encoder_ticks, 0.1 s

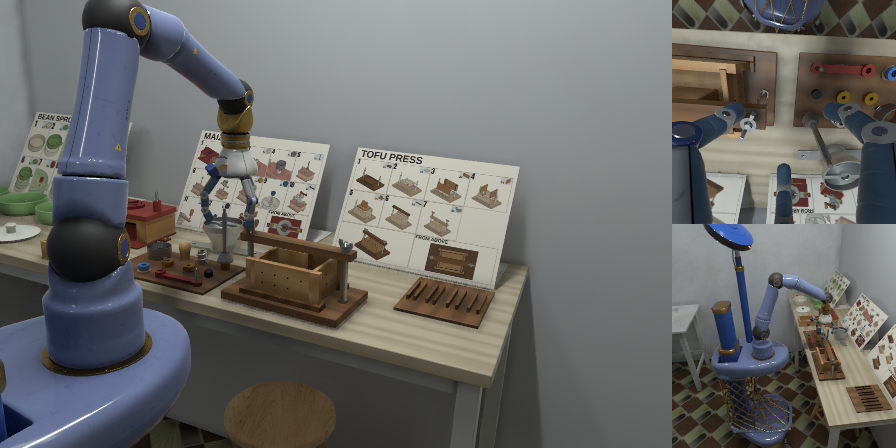R joints -31 15 -23 105 7 61 -66, 471 83 1011, 0 0 -100, 33 95 0, 94, tips 0 -55 147, 48 27 147, -48 27 147. Torso joints 511. Base. Camera -423 -722 1363, 81 50 -29, 53 -84 4
1701,2222,1790,3240,2126,2745,1301,94,0,-55,147,48,27,147,-48,27,147,511,0,0,2048

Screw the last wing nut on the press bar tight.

1699,2223,1792,3241,2127,2744,1303,95,0,-56,147,48,28,147,-48,28,147,511,0,0,2048
